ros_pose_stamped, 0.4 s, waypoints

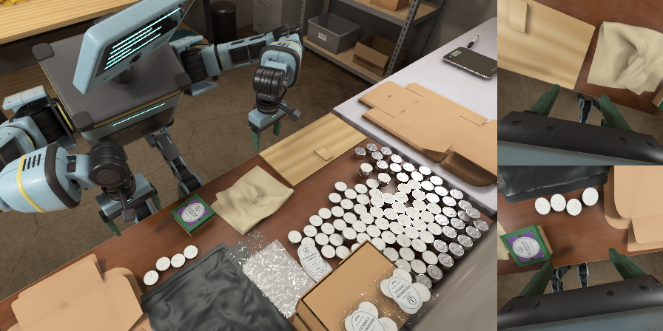R 483 -151 115, 0 0 -100, 6 -100 0, 103. L 463 286 122, -1 0 -100, 11 -99 0, 76. Base. Camera 987 -159 789, -53 38 -76, 60 80 -2
right_pose: {position: {x: 0.4834, y: -0.1511, z: 0.1151}, orientation: {x: 1.000, y: 0.030, z: 0.002, w: 0.001}}
right_gripper: {position: 0.1030}
left_pose: {position: {x: 0.4628, y: 0.2861, z: 0.1217}, orientation: {x: -0.998, y: -0.057, z: 0.004, w: 0.000}}
left_gripper: {position: 0.0762}
base: {forward: 0.0000, left: 0.0000, turn_left: 0.000}

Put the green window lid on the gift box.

right_pose: {position: {x: 0.4678, y: -0.2569, z: 0.1205}, orientation: {x: 1.000, y: 0.006, z: -0.004, w: 0.003}}
left_pose: {position: {x: 0.4629, y: 0.2859, z: 0.1218}, orientation: {x: -0.998, y: -0.057, z: 0.004, w: 0.001}}
